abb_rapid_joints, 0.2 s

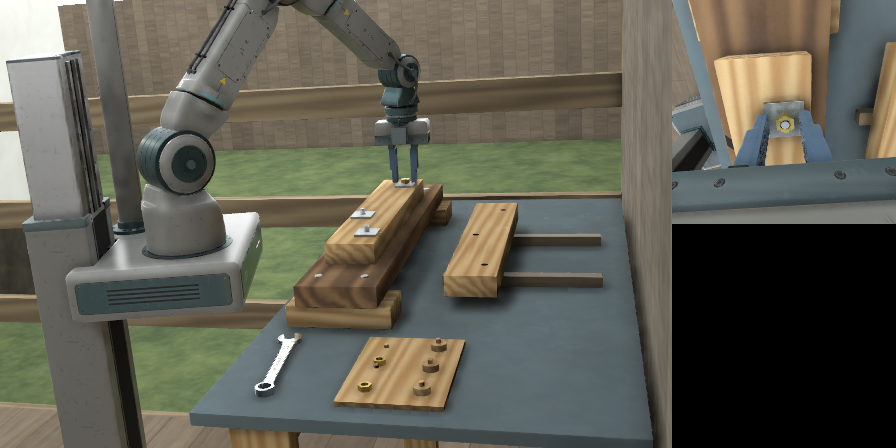R joints -34 33 3 99 -2 48 -39, 478 313 134, -1 0 -100, 98 -22 -1, 29. Torso joints 496. Base. Camera 403 -1550 553, -4 96 -27, 100 2 -8
MoveAbsJ [-34.3,33.0,3.3,99.1,-2.1,48.4,-38.8], vmax, fine, tool0;
g_MoveTo 29.5;
Set_torso [495.8];
Set_base [0.0,0.0,0.0];

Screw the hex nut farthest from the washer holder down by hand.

MoveAbsJ [-28.6,33.3,10.8,99.2,-7.4,48.6,-63.2], vmax, fine, tool0;
